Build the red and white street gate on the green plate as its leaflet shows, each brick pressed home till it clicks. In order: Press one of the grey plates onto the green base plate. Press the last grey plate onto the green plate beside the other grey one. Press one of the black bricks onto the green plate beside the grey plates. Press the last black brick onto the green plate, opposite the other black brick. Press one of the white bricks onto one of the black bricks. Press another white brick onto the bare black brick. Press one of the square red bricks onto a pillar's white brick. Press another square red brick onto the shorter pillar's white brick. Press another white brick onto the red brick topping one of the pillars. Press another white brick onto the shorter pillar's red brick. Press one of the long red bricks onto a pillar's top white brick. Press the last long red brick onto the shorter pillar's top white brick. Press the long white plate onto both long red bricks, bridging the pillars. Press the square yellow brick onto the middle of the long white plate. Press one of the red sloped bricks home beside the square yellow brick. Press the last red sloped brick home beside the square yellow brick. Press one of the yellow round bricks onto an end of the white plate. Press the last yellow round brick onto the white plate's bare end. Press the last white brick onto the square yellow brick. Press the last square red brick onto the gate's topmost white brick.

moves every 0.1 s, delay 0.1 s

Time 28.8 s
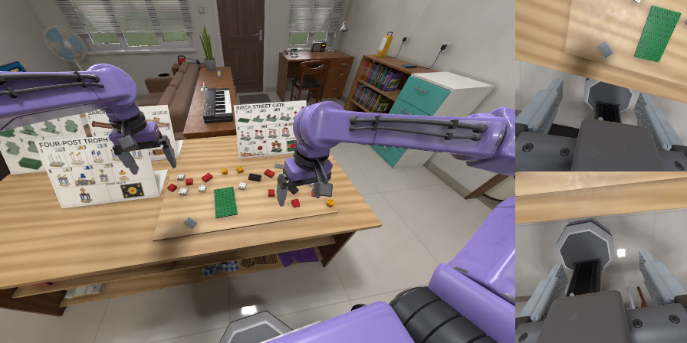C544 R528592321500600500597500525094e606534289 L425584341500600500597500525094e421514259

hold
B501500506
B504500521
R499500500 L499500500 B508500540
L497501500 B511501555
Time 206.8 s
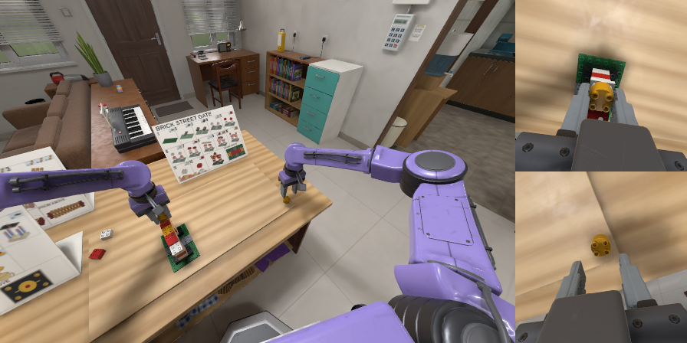C544 R533646367500600500592500538045e592563314 L416634329500600500580500561030e398531262

hold
R499517502500501500500
R499533504e492516506
R499541504500501500500e492520506
R499537503
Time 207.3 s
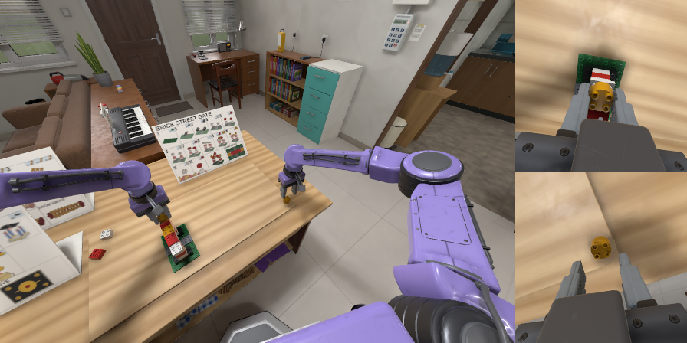C544 R533649368500600500593500538045e591564315 L416634329500600500580500561030e398531262

R500527501
R500518500
R500510500
hold
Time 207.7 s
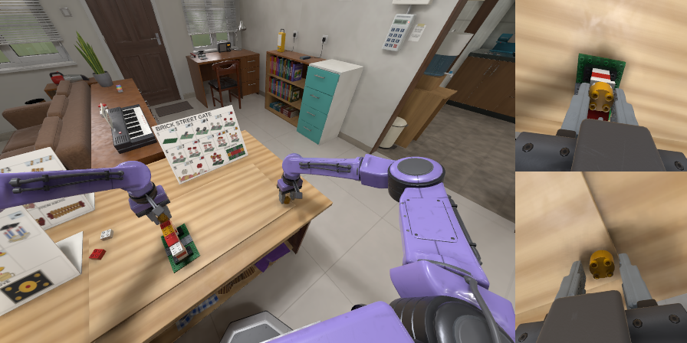C544 R533660368500600500593500537045e588570316 L416634329500600500580500560030e398531262

hold
hold
hold
R500500500500501500460
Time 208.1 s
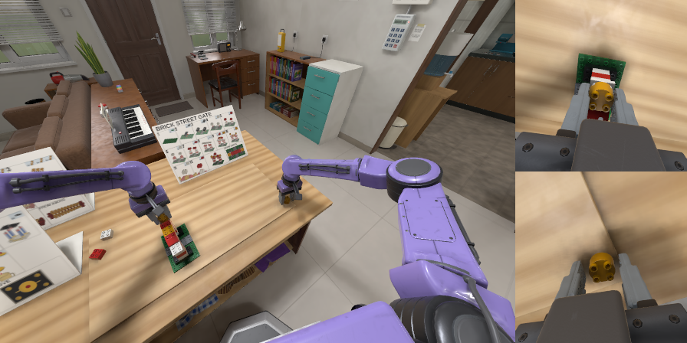C544 R533661368500600500593500537045e588570316 L416634329500600500580500560030e398531262

R500500500500501500460
R500500500500500500469
hold
hold
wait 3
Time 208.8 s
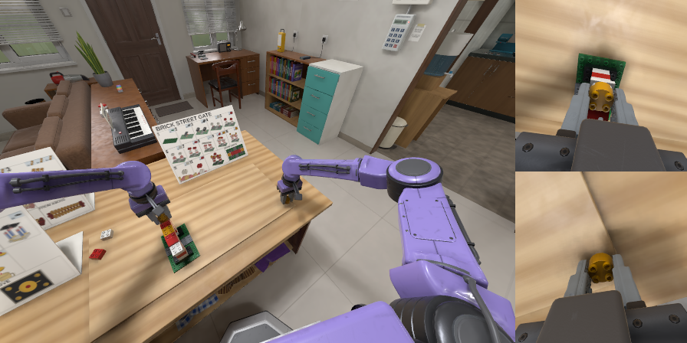C544 R533661368500600500593500537030e588570316 L416634329500600500580500560030e398531262

R492489495 L500501501500500500515
R481478488 L500498500
R465467478500498500500e494482501 L499486500
R452463468500496500500e488480503 L497470497
R442462461500495500500e481479505 L491451491
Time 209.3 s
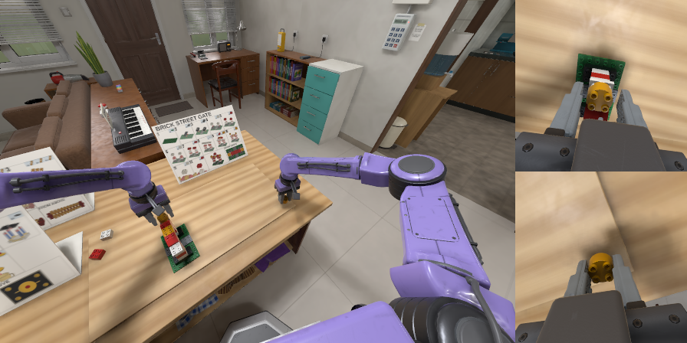C544 R529656365500600500593500537030e588567316 L416633329500600500580500560045e398531262

R437463457499494500500e473478507 L485439483500501500500
R435466455499495500500e466478508 L475436472
R434468455499494500500e461478507 L467440463
R433470454500494500500e457479506 L459450454499501500500
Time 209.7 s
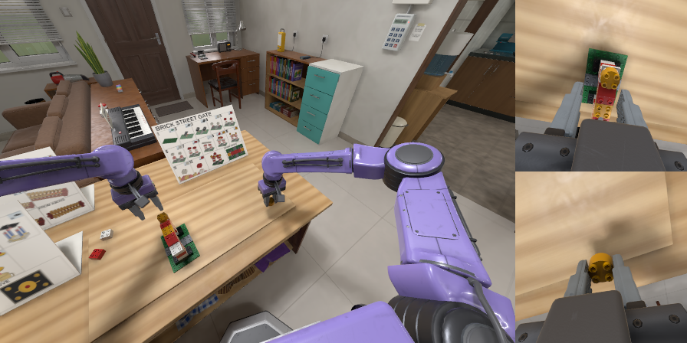C544 R510644353500600500590500543030e581560318 L412617325500600501580500560045e395524251

R434472455500494500500e453482505 L455461450499502500500
R442477460500495500500 L458474453
R451482467 L463484459
R460486473500497501500 L469491464e478518458
